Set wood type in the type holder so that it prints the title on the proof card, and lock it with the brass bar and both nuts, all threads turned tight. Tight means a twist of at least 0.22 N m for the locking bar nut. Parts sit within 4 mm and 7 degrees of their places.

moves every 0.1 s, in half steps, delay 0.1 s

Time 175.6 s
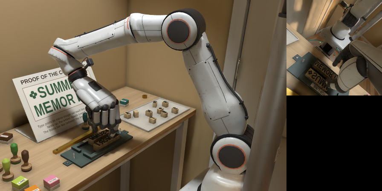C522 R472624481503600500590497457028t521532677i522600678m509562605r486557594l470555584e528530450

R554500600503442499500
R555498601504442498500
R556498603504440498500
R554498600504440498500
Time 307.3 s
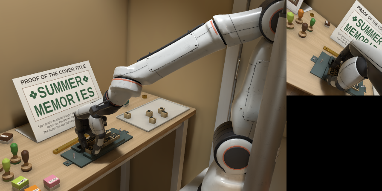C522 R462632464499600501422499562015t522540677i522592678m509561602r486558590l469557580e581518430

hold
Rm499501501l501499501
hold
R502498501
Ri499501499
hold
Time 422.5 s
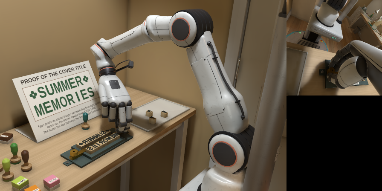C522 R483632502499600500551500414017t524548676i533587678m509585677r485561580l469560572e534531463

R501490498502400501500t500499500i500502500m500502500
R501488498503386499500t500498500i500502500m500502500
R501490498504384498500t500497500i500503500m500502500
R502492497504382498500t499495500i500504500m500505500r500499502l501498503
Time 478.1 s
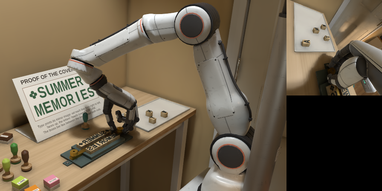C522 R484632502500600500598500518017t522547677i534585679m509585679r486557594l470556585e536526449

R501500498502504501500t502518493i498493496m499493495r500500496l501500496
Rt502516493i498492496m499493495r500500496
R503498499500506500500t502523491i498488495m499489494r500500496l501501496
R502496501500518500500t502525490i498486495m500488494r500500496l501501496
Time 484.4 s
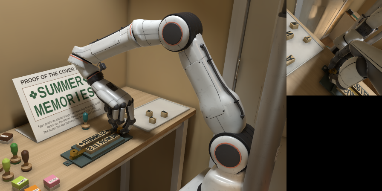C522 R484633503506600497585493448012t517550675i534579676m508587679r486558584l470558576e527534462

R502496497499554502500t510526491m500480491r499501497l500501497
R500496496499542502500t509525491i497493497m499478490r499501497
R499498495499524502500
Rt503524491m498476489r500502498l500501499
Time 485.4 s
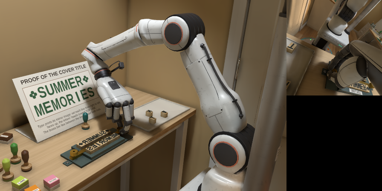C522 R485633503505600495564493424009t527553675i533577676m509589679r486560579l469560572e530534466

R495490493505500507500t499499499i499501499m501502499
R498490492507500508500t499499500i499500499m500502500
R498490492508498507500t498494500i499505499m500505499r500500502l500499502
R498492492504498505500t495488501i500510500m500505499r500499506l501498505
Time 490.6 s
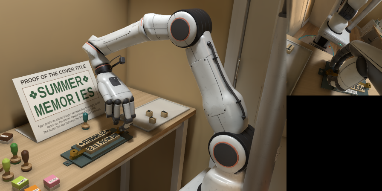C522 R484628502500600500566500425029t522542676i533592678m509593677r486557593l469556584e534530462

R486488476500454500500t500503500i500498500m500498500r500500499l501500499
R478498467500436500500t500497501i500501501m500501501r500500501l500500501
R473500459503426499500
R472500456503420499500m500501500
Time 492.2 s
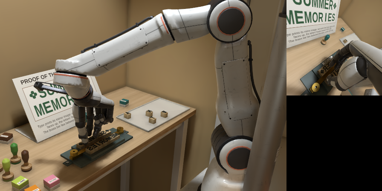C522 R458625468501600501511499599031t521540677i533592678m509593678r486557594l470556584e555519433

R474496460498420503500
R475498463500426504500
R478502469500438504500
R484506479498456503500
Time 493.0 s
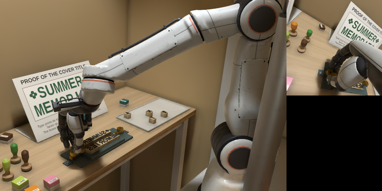C522 R450627457500600501439499579031t521540677i533592678m509593678r486557594l470556584e567518433

hold
hold
R501500503
hold
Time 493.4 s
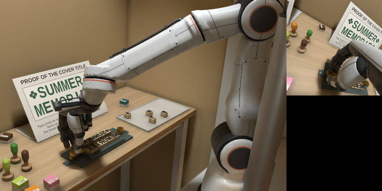C522 R450627457500600501439499579031t521540677i533592678m509593678r486557594l470556584e568518433

hold
hold
R502502501
R503508502
R505516503
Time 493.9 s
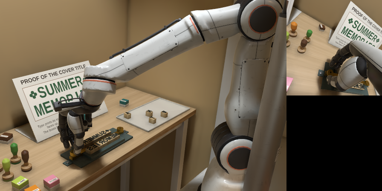C522 R450628457500600500439499579031t521540677i533592678m509593678r486557594l470556584e567518433

R503520502t500503500i500497500m500497500
R503516502t500505500i500494500m500495500
R503510502m500495500
Rt500504500i500495500m500495500
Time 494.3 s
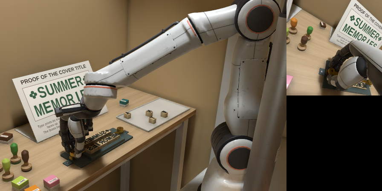C522 R451632458500600500439499579022t522545677i534587678m509589678r486557594l470556584e566518433

R503500499500504500500t500499500i500499500m500499500
R503500499498534499500t500507498i499495498m500497498r500500498l501500499
R500502500498568499500t501512496i499493497m500495497r500500496l501500496
R498502499498588499500t501513496i499492497r500500496
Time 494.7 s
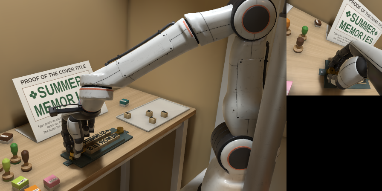C522 R450632457499600500462500593017t521547676i534586678m509585676r486557592l470556583e559518432

R500500500499598497500t503514496i499492498m500496499r500500496l501501496
R499500502499606497500t504517495i498491497m499495498r500500496l501501496
R497500501499614497500r500500496
R498500503498618496500i498491497m500495498r500501496l500501497
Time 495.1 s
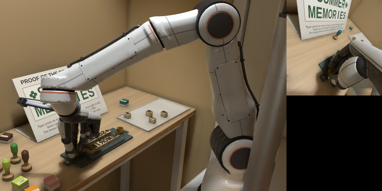C522 R450632457498600500541501591015t520548676i534584677m508583676r486557587l470557578e536524430

R498500503498616496500m500496499r500501496l500501497
R500500504498616496500t506515496i498492498r500501496l500501497
R503500502497620498500t509514496i497495498r499501496l500501497
R502500504497616498500t507513497i498496499
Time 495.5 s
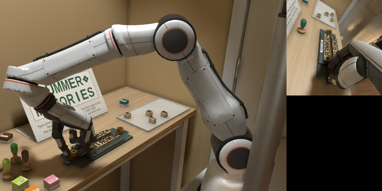C522 R449632458499600501593500537015t519548676i534583677m508585677r486558582l470558575e520532434

R502500504496618500500t505512497m500495498r499502498l500501498
R503500506496608500500l500501499
R503500506496590500500t503510497m500496498
R502498504496532502500t502505499i500498499m500498499
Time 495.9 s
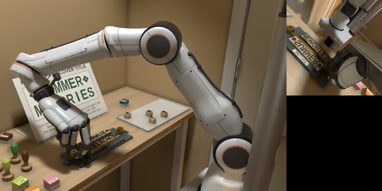C522 R450632458501600501586500449015t521548676i534584678m508585677r486560580l469559572e514538446

R503496502498464503500t500499500i500500499m500500501r500499501l500499501
R503492499499416502500i500501500m500501500
R503488499502396501500t499498500i500502500m500501500
R502488497502386501500t499498500i500502500m500502499l501500500
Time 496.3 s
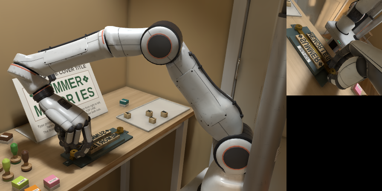C522 R450631458499600499600501496019t522546676i534586678m508587678r486559581l468558573e515537440

R504490498502380501500t500497500i500504500m500503500
R504492498503382499500t500496500i500506500m500505500r500499505l500500503
R504494498504384500500l500499505
R504498498503384502500t500498500m501503500l501498504
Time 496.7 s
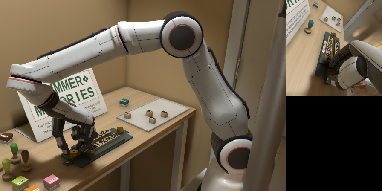C522 R450630458500600499572501569027t521542676i534591678m508590677r486558584l468558575e524530433

R504502500503390502500t500500501m501501501r500499508l502498508
R505506499503390502500t500505501i500497501m501496501r500500508l501498507
R504506498501396503500t500505500
R503504499501400503500t500506499i500495500m500496500r500500502
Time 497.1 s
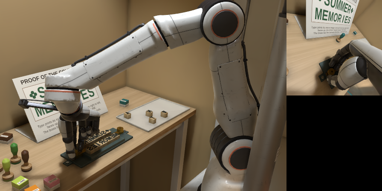C522 R450631458501600500496500600025t521544677i534591678m509589678r486557593l470556584e545521431

R503502502500410504500t500502499i500498499m500499499
R504500500500444504500t501508498i499496499m500498499r500500499l501500499
R504498500500508504500t501514496i499495498m500496499r500500496l501501496
R500500500501564503500t502520494i498490497m499492497
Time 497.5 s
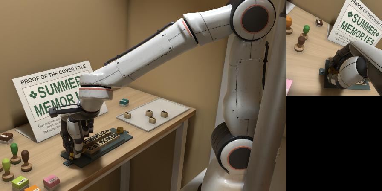C522 R451632457501600500448501585018t522548676i534588678m509585677r486557593l470555584e563518433

R497500501500592500500t502519494r500500496l501501496
R497500501498602499500r500500496l501501496
R499500502499610497500t504517495m500496499r500500496
R498500503499614497500t504516495i499492498m500497499r500501496l500501497
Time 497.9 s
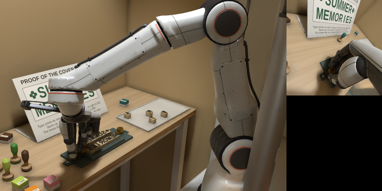C522 R450632457499600500526500596014t520549676i533586677m508582676r486557587l470557578e540523430

R497500505499614497500t504515495i499493498m500498499r500501496l500501497
R499500506498618496500t504514496i499494498r500501496l500501497
R501500505497620498500t506513497i498496499r500501496l500501497
R508500502497618498500t508511497i497499499l500501497
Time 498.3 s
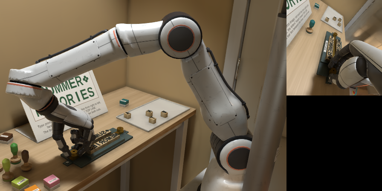C522 R449632458499600501591500541015t521549676i534583677m508586677r486558582l470558574e519533435

R505500503497616498500t503512497m501493498r499502498
R502500504496616500500m501495498
R504500505496602500500r499502499
R504500505496582500500
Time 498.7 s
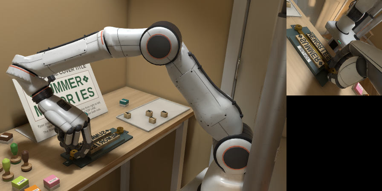C522 R450632458501600501591500458016t522549676i533585677m509586677r486560580l469559572e514538445

R503498502496546502500
R503498502498518503500
Ri499496499m499493497r500501499
hold
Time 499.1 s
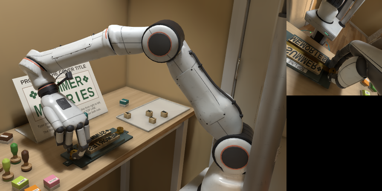C522 R450632458500600501580500440016t522549676i533585677m509587677r486560580l469559572e515538447

R502498501497494501500t501508498i500497500m500494498
R503498499500464500500t500503500i500499500m501498500
R503496499502432501500t500499500i500501500m501501500r500499500
R503492499502408501500t500499500m500502500
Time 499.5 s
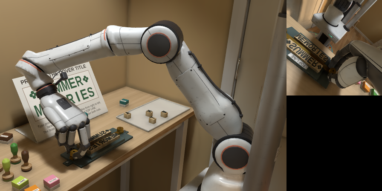C522 R450632458500600500590500456017t522548677i534586677m509586678r486561579l469559572e514538446

R504488498502390501500t500499499i500502499m500502499
R503488495503386499500t499499500i500503500m500502500
R502490497504384500500t499497499i500504500m500504500
R504494498504384500500t499497499i500502500m500503500
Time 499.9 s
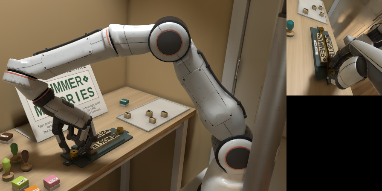C522 R450630458499600499593501537022t522546677i533588677m509589677r486560580l469559572e518534437

R505496499504384500500t500496500r500500501l500499501
R504500498504386500500i500501500r500498506l500498505
R504504498503388502500t500500501i500502501m500499501r500497514l501497512
R505506499501392503500t500504500i500499501m500496500
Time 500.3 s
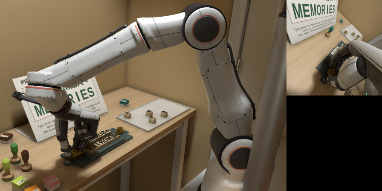C522 R450631458501600500520500598028t521542676i533591677m509592677r486558586l469557578e541522431

R504504500501398503500t500505500m500496500l501499507
R504502500502406504500t500505500i500496500m500496500
R504500500502412504500t500499500i500496500m500496500
R504500500500460504500i500496500m500498501
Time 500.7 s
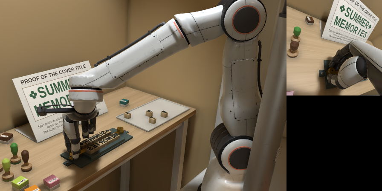C522 R451632457501600501450500586019t522546677i533588678m509585677r486557594l470556584e561518432

R502500501498528503500t500505499i500499500m500501501
R499500497499576502500t501514497i499496499m500498499r500501496l500500497
R499502497500596500500t502520494i499493497m500494497r500500496l501501496
R497502501500602500500t503516495r500500496
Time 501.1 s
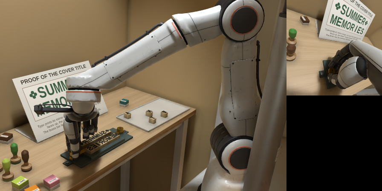C522 R451632457499600500489500599016t520548676i534587678m509583677r486557591l470556582e551520431

R496502502499612497500i499492497r500500496l501501496
R498500503498616496500t504514496m499496499r500500496
R497500505498618496500i498493498r500501496l501501497
R499502506498616499500r500501496l500501497
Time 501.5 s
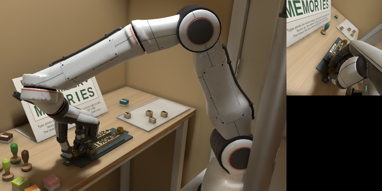C522 R450632457499600500561500579015t519548676i535585677m508583677r486557587l470557578e533526431

R502502504497616498500t507513497i497496499m500496499r500501496l500501497
R505502503497620498500t507513497i499499500m501494498r499501496l500501497
R501502505497620498500t504512497r499501497l500501497
R503502506496612500500m501496498r499501497
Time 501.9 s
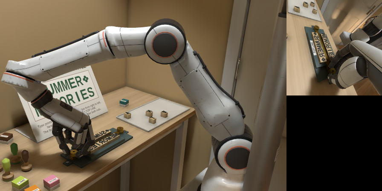C522 R449632458500600501600500502015t521548676i534584677m508584677r486558582l470558574e516536438

R503502506496598500500t503510497m500497498r500502498l500501498
R504500505497562501500t502506499i499499500m500498499r500501499l500500499
R505498503499492502500t501501500i500499500m500499500r500500501l500500501
R504494500498434503500t500499500i500501500m500499500
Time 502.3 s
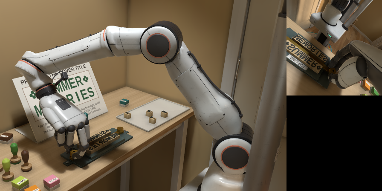C522 R450632458500600501589500454017t521547677i534585678m509586678r486559580l469559573e514538445

R503490499499402502500t500499500m500501500r500499501
R501488498502386501500t499499500i500503500m500502500
R502488497503382499500t500498500i500503500m500503500
R504492498503384499500t500494500i500505500m500506500r500499503l501499502
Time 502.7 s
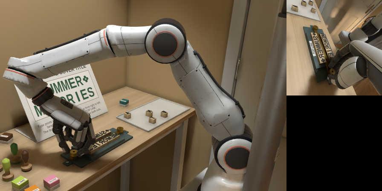C522 R450630458500600499594501533021t521545677i534587677m509588678r486558581l469559574e519534436

R504496498503384502500m500505500l502496505
R504498498503382502500t500497500i500503501m500503500r500499508l501498504
R504500498503388502500
R504502500503392502500t500506500i500497500m500496500r500500508l500499507
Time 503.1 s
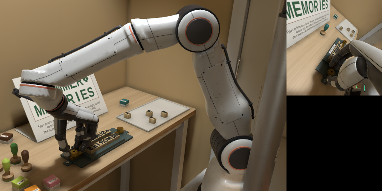C522 R450631458500600499534501594031t521540677i534592678m509593678r486557588l469557578e537524431

R504504500502396504500t500506500i500494500m500495500
R505506499501398503500t500506500i500494500m500495500
R505504499501406503500t500501500i500496500m500496500
R504500500500422504500t500505499i499499499m501500500l501500500
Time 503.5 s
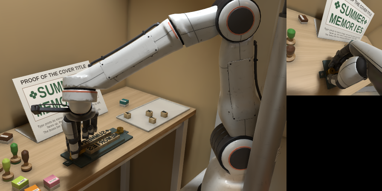C522 R451632458502600500459501591019t521546677i534587679m508585677r486557593l469555584e559518432

R503500499500482504500t501510497i499497498m500500499r500500496l501501497
R502500501500546504500t501512496i499495498m500499499l501501496
R498500499499584502500i499494498m500497499r500500496l501501496
R497500501500598500500t503513496i498492498m500496499r500500496l501501496
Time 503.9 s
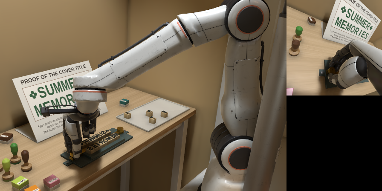C522 R451632457500600500468500595016t520548676i534587678m509584676r486557590l470556581e559518432

R496500502498606499500t504514496r500500496
R496500502498616499500t505516496i498492498m500496499r500501496l500501497
R496500502499616497500r500501496l500501497
R497500505498616496500i499493498m500497499r500501496l500501497
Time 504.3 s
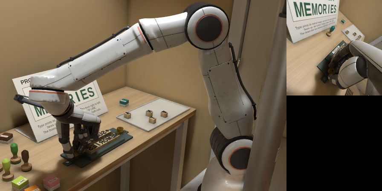C522 R450632457499600501557500582015t518548676i534585678m509584676r486558585l470557577e531526431

R500502504497618498500t506514496i499494498r499501496l500501497
R505502503497618498500t507512497i498497499m500496498r499501497l500501497
R507502499495620497500t507510497i498502500r499501498
R503502502496620500500t502509497m500495498r500502498
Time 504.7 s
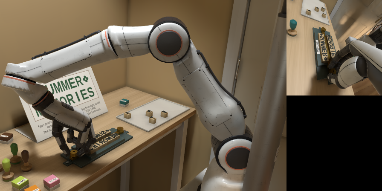C522 R449632458499600501598500519015t522548676i534582677m509586677r486559581l469559573e518534436

R503502502496610500500l500501499
R503500502496596500500t501510497i500499500m500493497r500502499
R502500501496562502500t501513497i500498500m499492497
R503498502496528502500t501514496i499495499m499491496
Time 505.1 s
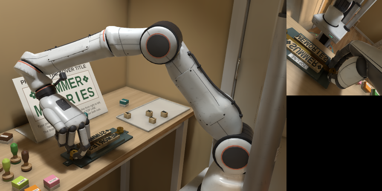C522 R450632458501600501582500443015t523549676i534585677m509586677r486561579l469560572e515538447

hold
Rt500511497i499496499m500492497
Rt500507498i500498499m500494498
R503498499500478500500t500503499i500499500m500497499
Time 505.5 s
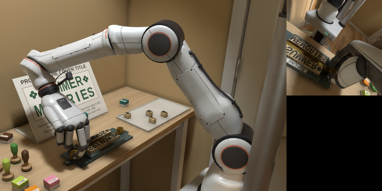C522 R450632458500600500580500440015t523549676i534584677m508586677r486561579l469560572e515538447

R501496498502444501500t500501500i499500500m500500499
R501494498502416501500t500499500i500501500m500501500
R502488497502396501500t499499500i500502500m500502500
R504488498502386501500t499498499i500501499m500502500
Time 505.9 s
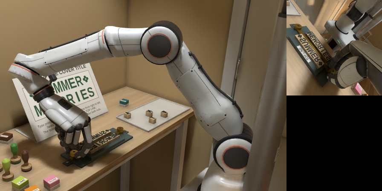C522 R450632458499600499599500484020t524547677i534588678m508587677r486561579l469560572e514538443

R504490498504382500500t499498499i500502499m500504500
R504492498504384500500t499494500i500505500m500504500r500499502l500499502
R504494498504384500500t498494501m501503501r500497509l501496505
R504498498504384500500t499496501i500503501r500498506l501497508
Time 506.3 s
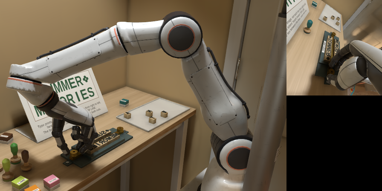C522 R450630458500600499566501575029t522541676i534591677m508592677r486559582l469558574e528528432

R504502498503388502500r500499504l501499504
R504504500501390503500t500506500i500496500m500496500r500499508l501499508
R504506500501394503500i500495500m500495500l501499506
R504504500502402504500t500506500i500495500m500496500
